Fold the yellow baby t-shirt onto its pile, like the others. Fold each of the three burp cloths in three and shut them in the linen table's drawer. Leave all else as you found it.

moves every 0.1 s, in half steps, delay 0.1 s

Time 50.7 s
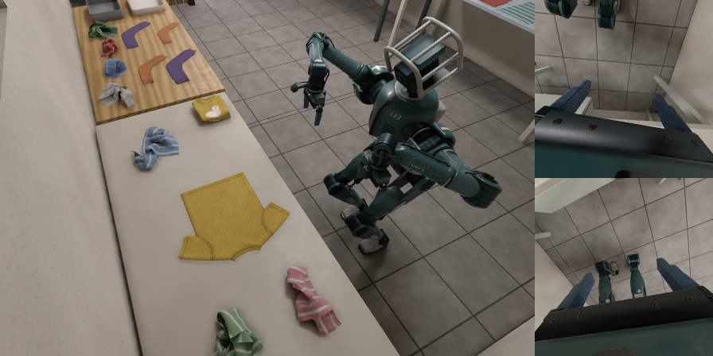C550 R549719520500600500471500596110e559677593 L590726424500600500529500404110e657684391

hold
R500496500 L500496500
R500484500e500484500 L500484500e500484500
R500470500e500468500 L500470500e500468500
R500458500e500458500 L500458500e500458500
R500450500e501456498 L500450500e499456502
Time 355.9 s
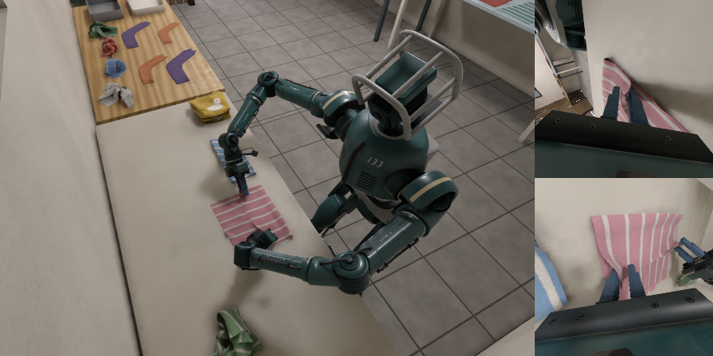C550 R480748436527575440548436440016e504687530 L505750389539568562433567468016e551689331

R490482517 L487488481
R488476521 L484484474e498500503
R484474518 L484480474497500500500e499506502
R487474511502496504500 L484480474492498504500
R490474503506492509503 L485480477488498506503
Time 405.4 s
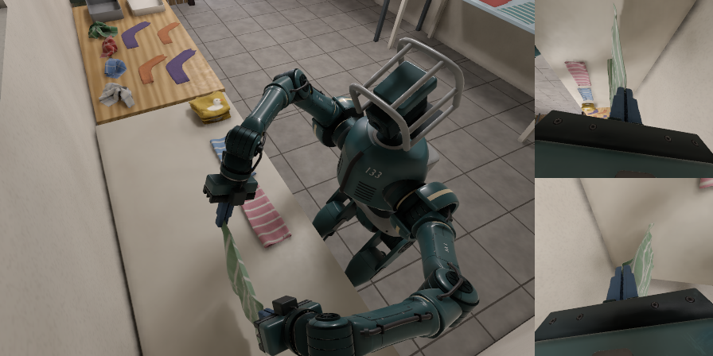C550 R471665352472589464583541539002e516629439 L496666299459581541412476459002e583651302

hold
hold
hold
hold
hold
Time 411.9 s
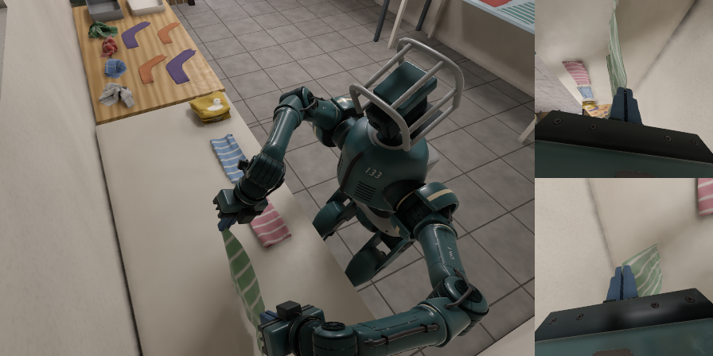C550 R472669352453588493580546538002e520634426 L497670299455578544413473459002e588654299

R500518500 L503518500
R502522501 L503522500
R503522502501500498500 L504522501501500498500
R505522503 L505522503
R507522505501498498500 L507524505
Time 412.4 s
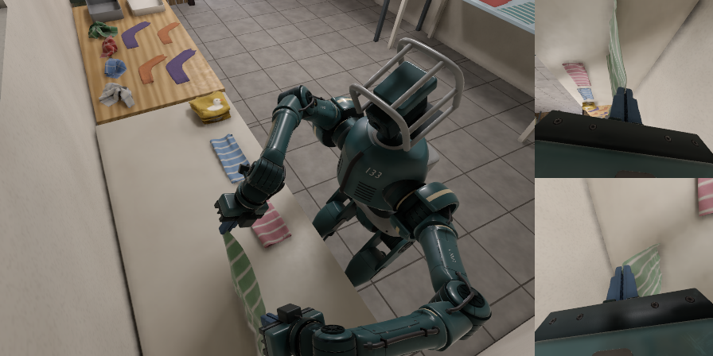C550 R472674352453588493580546538002e519634428 L498674299455578544413473459002e589656298

R509520504501498498500 L508522503
R511518505502500497500 L509518504
R514516508501500496500 L514514505501498498500
R519514508501500496500 L519514508
R524510512501500496500 L524512512500500497500e531500495
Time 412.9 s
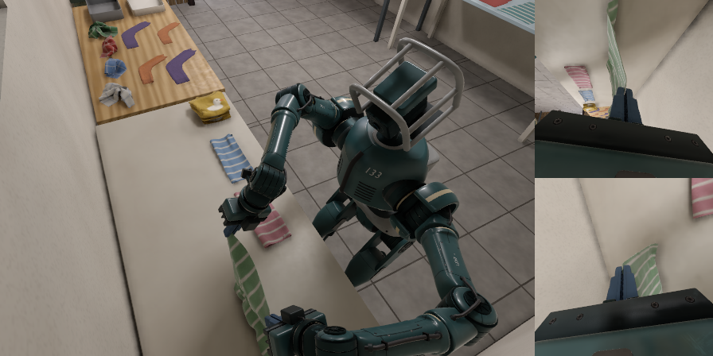C550 R475679354455589494581543539002e518634430 L500680300456578544413474459002e594659296

R528510512502498494500 L528510512
R530510514502498494500 L531510515498500499500
R531512515502500494500 L533512516500500497500
R533512516502500494500 L531512515500500497500
R531514515502500494500 L530514514
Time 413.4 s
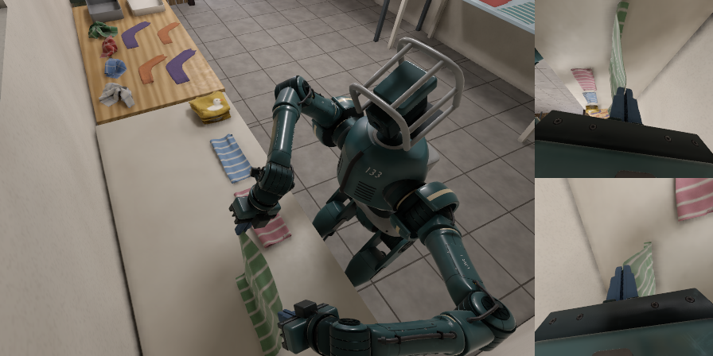C550 R482682357460591495583539540002e518630434 L508683304457579543412475459002e602660294

R530514514501500496500 L530516514498500499500
R530516514501500496500 L530516514
R531518515502498494500 L531516515500500497500
R531520515502498494500 L531518515
R530520514502500494500 L530520514500498497500
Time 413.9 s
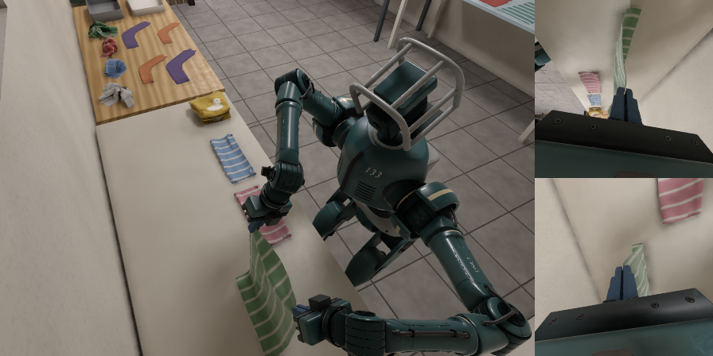C550 R491686361464593495585535540002e517628438 L516687308458580543412476459002e611664292

R530518514 L530520514
R531520515501500496500 L530520514498500499500e532510500
R531522515502500494500 L531522515498500499500e533510501
R530522514502500494500 L530522516
R530522514502500494500 L530524514500500497500
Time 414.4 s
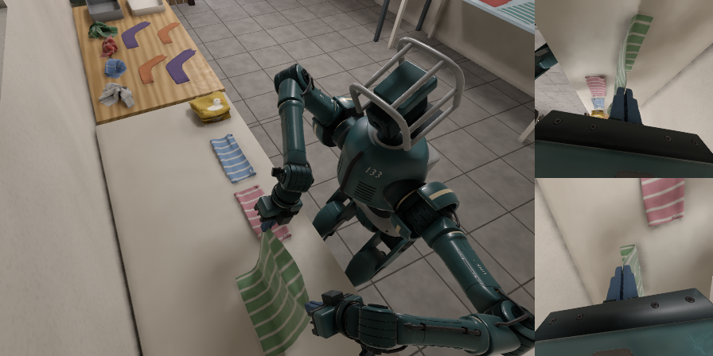C550 R499692365468595497586530541002e517626441 L524693312459581542412477458002e619667292

R530522514502498494500 L530524514498500496500
R528524515502498494500 L530524514499500494500
R528524515503500492500 L530524514499500494500
R530524514503500492500 L528524512499500494500
R530524514500500493500 L528524512499498494500
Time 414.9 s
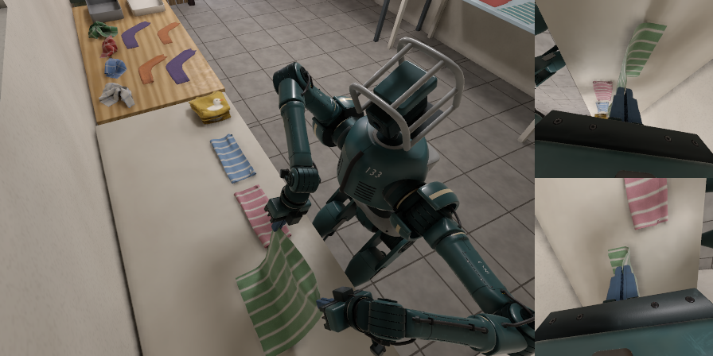C550 R507698369474596498588525542002e516626442 L532699315462583541411479459002e626672292

R530526514500500493500 L528526512501498496500
R527526514503498492500 L527526514501500496500
R526526511503498492500 L527526514499500494500
R526524511502500494500 L528526512499500494500
R527524514502500494500e502498501 L526524511501500496500
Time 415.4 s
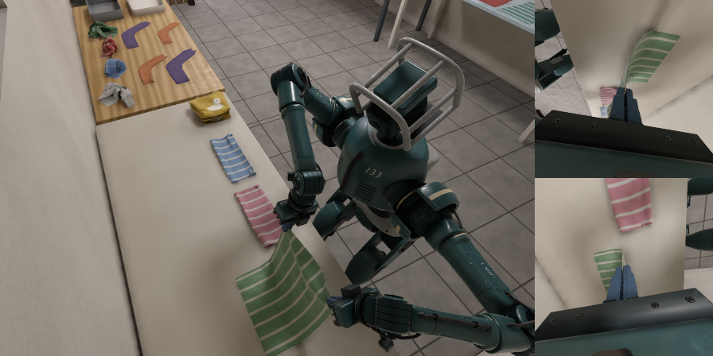C550 R514705372480598499589518543002e515627443 L540706319465585540411483458002e632677293

R527524514500500493500 L526524511502500494500
R524524512500500493500 L524524512500500493500
R524526512502500494500 L524524512
R525526510502500494500 L524524512501500496500
R525524510502500494500 L522524511502498494500
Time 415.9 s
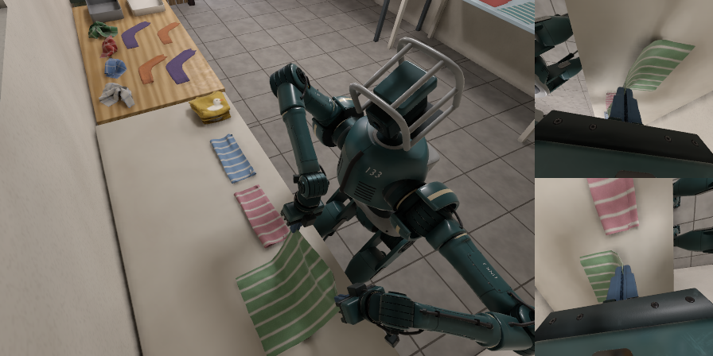C550 R521712376486599500590513542002e514628443 L546713322469586540410488458002e637681295

R522522511502500494500 L522524511502498494500
R519522511502500494500 L522524511502500494500
R520522509501500496500 L520522509501500496500
R520522509501500496500 L519522508501500496500
R520522509501500496500 L519522508502500494500
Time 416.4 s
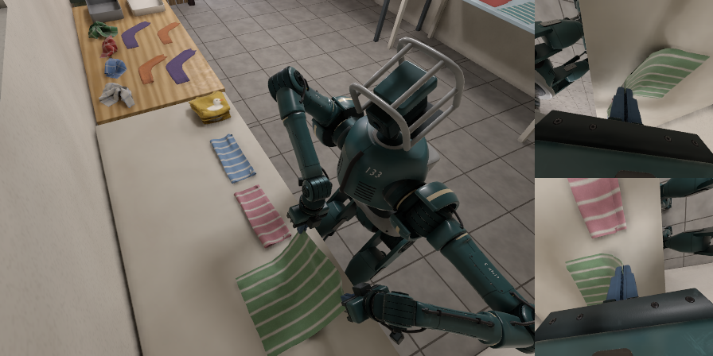C550 R527718378491600501590508542002e513629442 L552719325473587541410492457002e641684296

R519522508501500496500 L519520508502500494500
R516520509501498496500 L517520507501500496500
R516518509502498494500 L517518507501500496500
R514518508501500496500 L514518508501500496500
R515516506501500496500 L514516508
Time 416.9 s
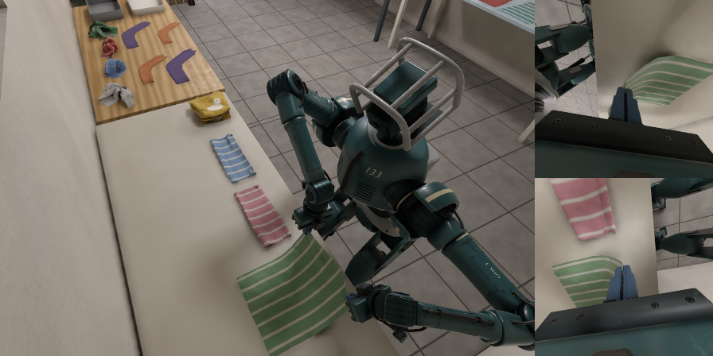C550 R532724381495600502590504543002e512631440 L557724327477588542410497457002e644686298

R515516506501500496500 L513516506500500497500
R513514506 L511516505501500496500
R508514506501500498500 L509514504
R506508502 L508506503
hold
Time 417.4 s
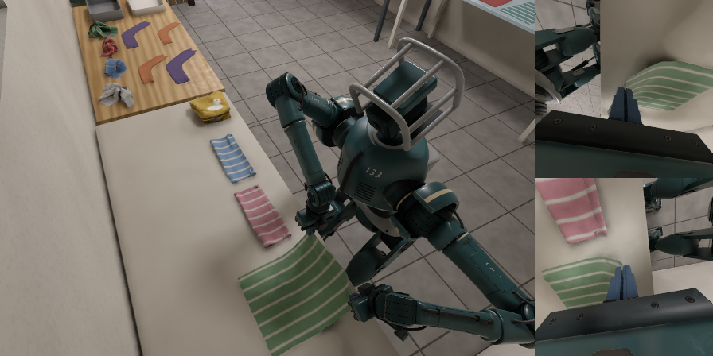C550 R535728382498600503590501543002e512632439 L561729329480588542410500457002e646687299

L500500500
hold
hold
R494502498501500496500e497502500 L495504497501500496500
R489506495502500494500e491510499 L489508495502500494500
R486510492503502492500 L486510492503500492500
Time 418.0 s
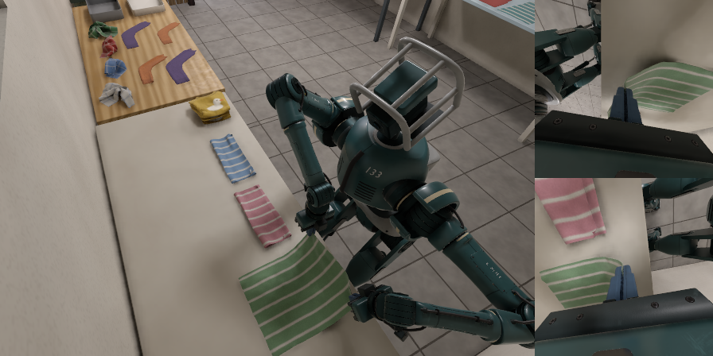C550 R535729382500600503590499543002e512633438 L560729329481588543410501457002e646687299

R486510492503502492500 L484510491503500492500
R486510492504500491500 L484510491503500490500
R486510492506500492500 L484512491503500490500
R483510490504500491500 L483512490503500490500
R484512491505500489500 L481512492504500488500
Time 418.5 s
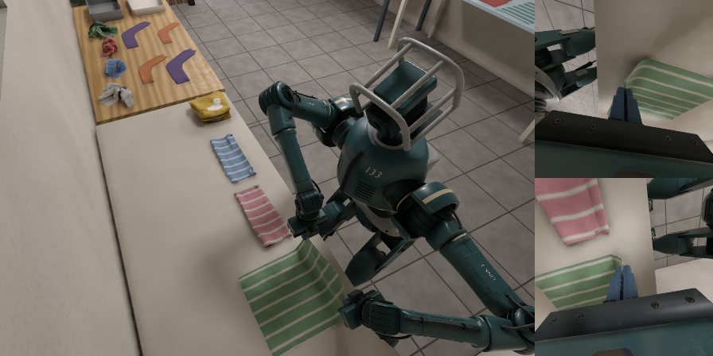C550 R531731380507599507590491542002e507638438 L556733326489589545410510458002e638683295

R484512491505500489500 L483512493504500488500
R484512491505500489500 L483512493504500488500e463480491
R486510492506500487500 L486510492505500486500e460476491
R485510494506500487500 L484508491505500486500
R485510494506500487500 L486510492505500486500
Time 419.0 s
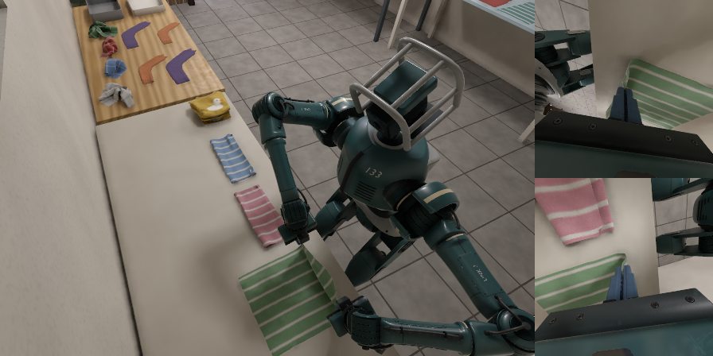C550 R527734378518598512588478542002e502646436 L552736324500587549412523458002e627678292

R485510494506500487500 L486512492505500486500
R487512494506500487500 L486512492505500486500
R487512494506500487500 L485510494506502485500
R486512495506500487500 L485510494506502485500
R485512494506500487500 L485510494505500486500
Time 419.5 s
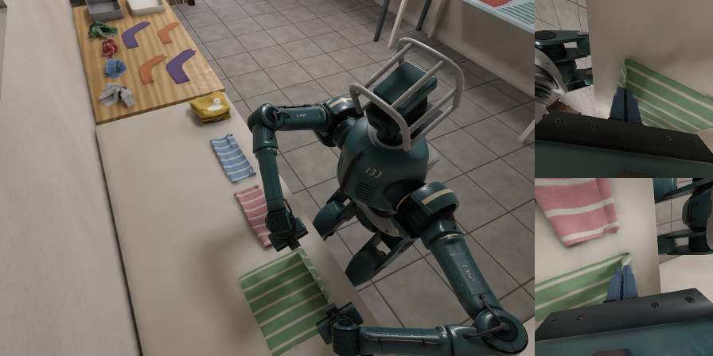C550 R523737376530594518585465540002e498655435 L547738322512584553416537461002e615675290

R486512492506500487500 L486512492505500486500
R486512492506500487500 L484514491505500486500
R484514491506500487500 L483514493505500486500e456512500
R483514493505500489500 L483514493506500487500
R483514493505500489500 L484514491506500487500
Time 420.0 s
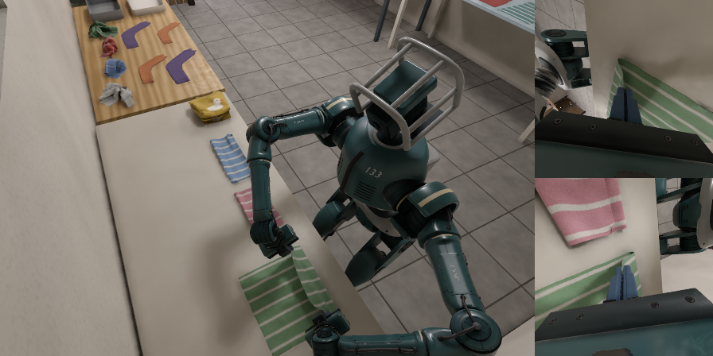C550 R519740374541588523580453538002e497664431 L543742320523579557421549463002e603675290

R483516493505500489500 L484512491505500489500
R484516491505500489500 L483514493504500488500
R484514491505500489500 L485514494504502488500
R486514492505500489500 L487512494505502489500
R485514494504500491500 L487512494504500491500
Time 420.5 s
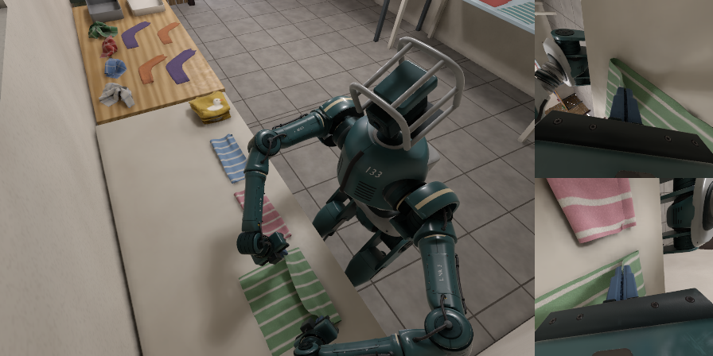C550 R514744372550582527575443535002e498673427 L539746318532573560427559466002e592678292

R486514495504500491500 L487512494504500491500
R489512495504500491500 L488510496504500491500
R489512495503500492500 L491510496503500492500
R491510496503500495500 L491508496502500494500
R494506498 L494504498
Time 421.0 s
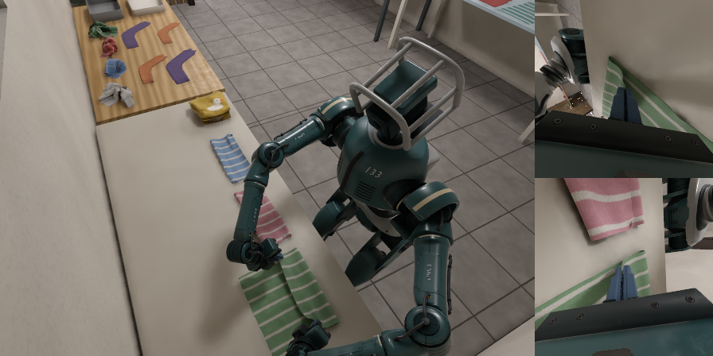C550 R511748370556577530570436533002e500682422 L536749317537569563432566468002e584681294

R498502499
hold
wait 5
L500500500501500498500
hold
hold
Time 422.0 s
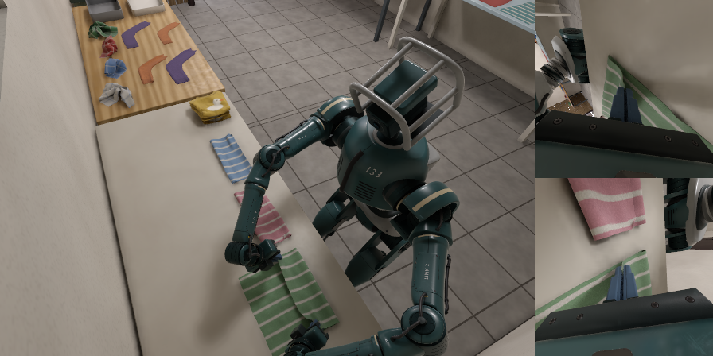C550 R510748370557577530569436533002e501683421 L535749317538568563433567468002e582682295

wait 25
R498502499 L500502500
R498504499 L498504499
R498504499 L498506499
R496504499500500500514 L498504499500500500514
L498502499
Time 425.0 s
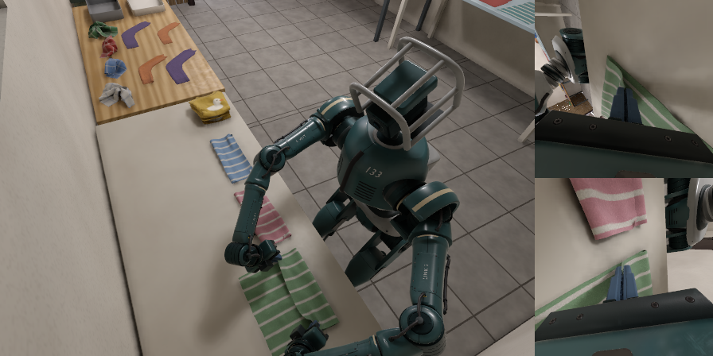C550 R510749370557577530569436533002e502684421 L535750317538567563433567468002e582682295

hold
hold
hold
hold
hold
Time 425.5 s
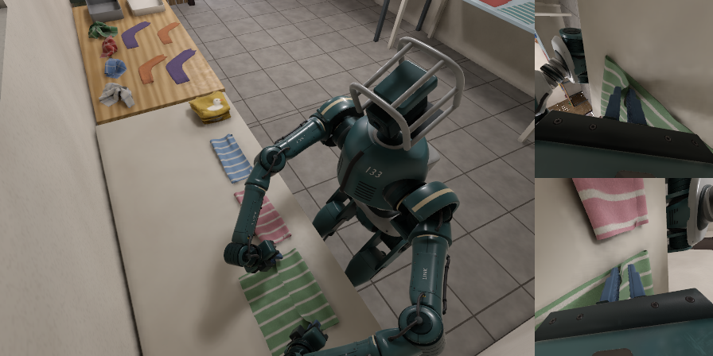C550 R510749370557577531569436533016e502684421 L535750316538568563433567468016e582682295

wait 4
R498498499 L500500497
R495496497 L497498493
R493494495 L497496490
R492494497 L495494489
R492494497 L495494489
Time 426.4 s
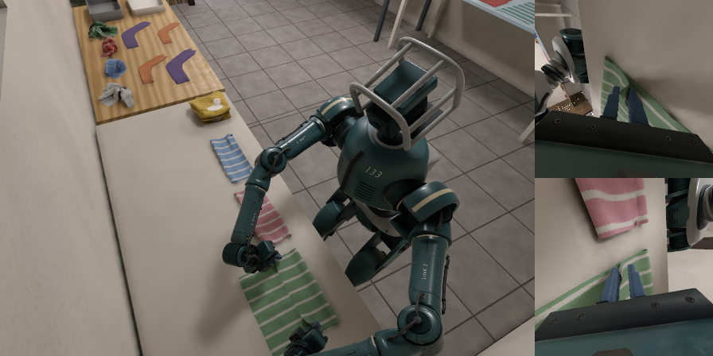C550 R509748369557577530569436532016e503685420 L534749315538568563433567468016e581682295

R491494496 L494494488
R489492495 L494494488
R486492495 L491494489
R486492495 L490494490
R486492495 L488492489499500502500
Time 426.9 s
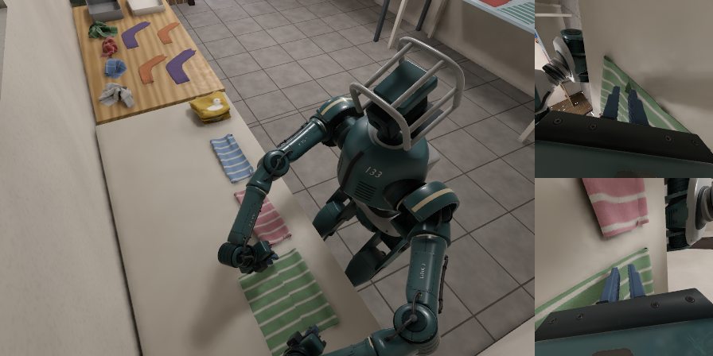C550 R506746368557577530569436533016e505686418 L532748312538568563433567468016e579683296

R483492493499506504500 L486492488493498503500
R483492490499510512504 L484490488485494504504
R480490491500514517500 L481490489479492505500e506474499
R480488491501516520500 L482488487478490507500e508466499
R475490490501518520500 L479488488477490508500e514470498
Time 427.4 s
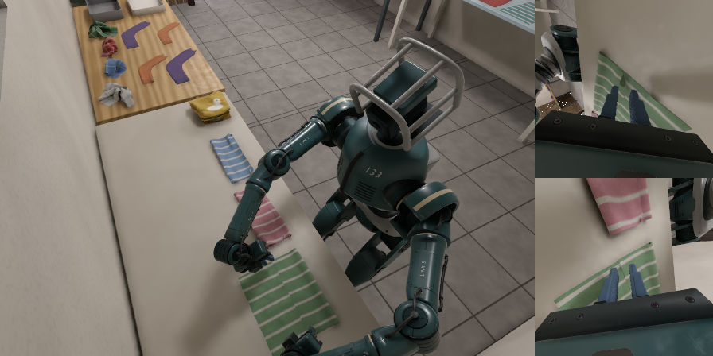C550 R501744366552582526577442527020e505684417 L528745309533576556433561458020e578680297

R474490489499518522505 L478486487476490510504
R475492487499518522500 L478488487474490509500
R475492487499518522500 L478490487475490507503
R474492489501518520500 L476492488475490507500
R475494490501518520504 L476494488475490507500
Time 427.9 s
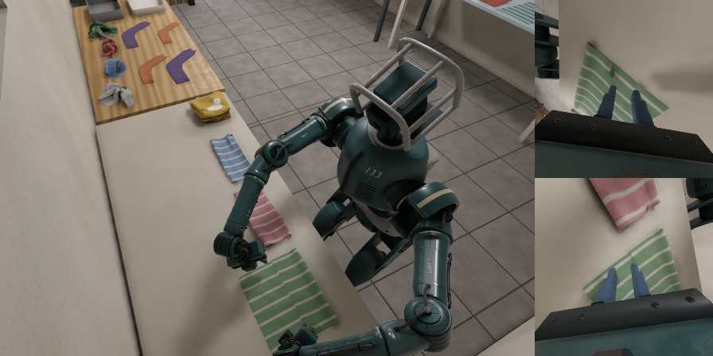C550 R494741362538591518591459512025e503677419 L522742305522589540433544440027e581673296

R478498489499518519500 L478496489478488507500
R478500489497518518500 L480500491481488506503
R481502489497518515500 L480502491485486504500
R483504490496518512500e489496512 L481504492488484504500e499504502
R483504490496520512500e489498512 L483504490488484504500e500506500
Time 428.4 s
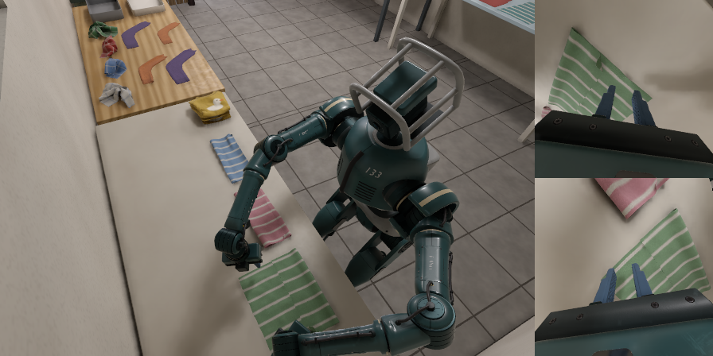C550 R488741360526596512597474497029e503673421 L516742302513596525440528425030e581669297

R483506490495520511504 L484508491488484504500
R486508488495518511500 L483508496488486504500
R485510490496516512500 L483508496490486503503
R487510491496516512500 L485510494490486503500
R487510491496516509500 L487512494490486503500
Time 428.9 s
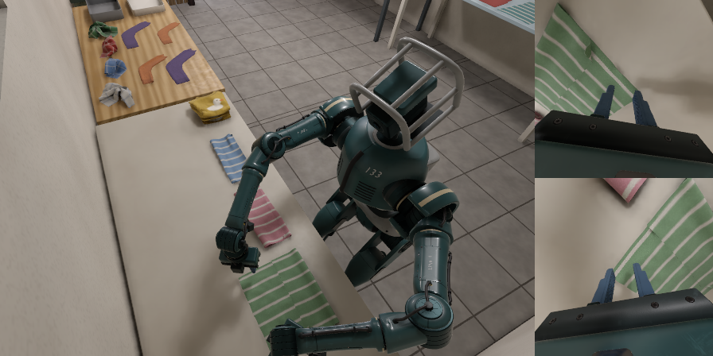C550 R484743357517599504597485481033e501672423 L512744301507598517450518415033e580669297

R489512492496514509500 L488512496490488503500
R491512491496514509500 L488512496490490503500
R491512491497514508503 L488512496492490501500
R490512493497512508500 L490512497492490501503
R492512494498510506500e497510500 L490512497493490503500
